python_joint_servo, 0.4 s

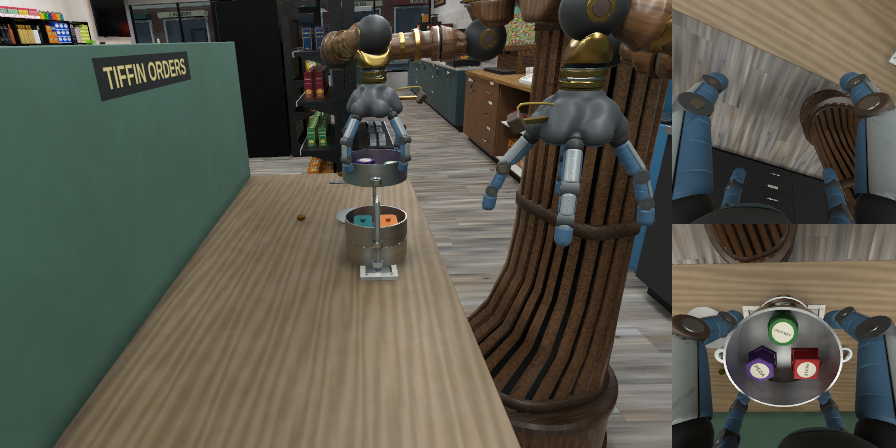R joints 18 88 -85 112 90 -96 65, 537 71 262, 0 -1 -100, 87 49 0, 153, tips 0 -87 179, 85 0 179, 0 86 179, -88 0 179. L joints 105 79 -77 133 91 -107 169, 377 539 278, 0 0 -100, 79 -61 0, 195, tips 0 110 179, 110 0 179, 0 -110 179, -110 0 179. Torso joints 341. Base. Camera 863 1109 537, -19 -91 -38, -97 23 -5
right.servo_j([0.321, 1.531, -1.477, 1.958, 1.566, -1.677, 1.127])
right.gripper.move(0.153)
right.move_thumb(0.000, -0.087, 0.179)
right.move_index(0.085, 0.000, 0.179)
right.move_middle(0.000, 0.086, 0.179)
right.move_ring(-0.088, 0.000, 0.179)
left.servo_j([1.841, 1.382, -1.347, 2.326, 1.583, -1.861, 2.955])
left.gripper.move(0.195)
left.move_thumb(0.000, 0.110, 0.179)
left.move_index(0.110, 0.000, 0.179)
left.move_middle(0.000, -0.110, 0.179)
left.move_ring(-0.110, 0.000, 0.179)
torso.move(0.341)
base.move(0.000, 0.000, 0.000)

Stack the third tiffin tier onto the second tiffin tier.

right.servo_j([0.323, 1.511, -1.497, 1.962, 1.540, -1.666, 1.127])
right.gripper.move(0.138)
right.move_thumb(0.000, -0.062, 0.178)
right.move_index(0.048, 0.000, 0.176)
right.move_middle(0.000, 0.049, 0.176)
right.move_ring(-0.050, 0.001, 0.177)
